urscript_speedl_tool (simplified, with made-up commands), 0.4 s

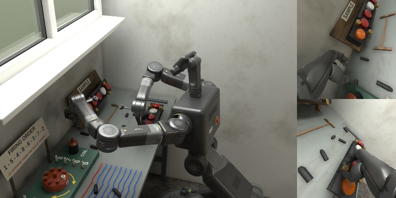R -30 1063 1513, 0 100 5, 17 -4 99, 16, tips 10 31 124, 24 60 125, 5 63 125, -10 43 56, -22 42 51. L -374 980 1397, 0 100 0, 53 0 -85, 35, tips 14 -22 124, 24 -72 126, 6 -72 125, -10 -40 66, -22 -39 59. Base. Camera 1132, 1 51 86, 100 -2 0

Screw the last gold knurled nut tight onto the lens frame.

right: speedl(in_tool([0.000, 0.000, 0.000, 0.00, 0.00, 0.00]), a=5)
right: rq_move(178)
right: set_thumb([0.001, -0.030, 0.002])
right: set_index([0.001, 0.026, 0.002])
right: set_middle([0.000, 0.026, 0.002])
right: set_ring([0.001, -0.001, 0.004])
right: set_little([-0.001, -0.002, 0.003])
left: speedl(in_tool([0.000, -0.001, 0.001, 0.00, 0.00, 0.00]), a=5)
left: rq_move(161)
left: set_thumb([0.000, 0.000, 0.000])
left: set_index([0.000, 0.000, 0.000])
left: set_middle([0.000, 0.000, 0.000])
left: set_ring([0.000, 0.000, 0.000])
left: set_little([0.000, 0.000, 0.000])
set_base([0.000, 0.000, 0.000])
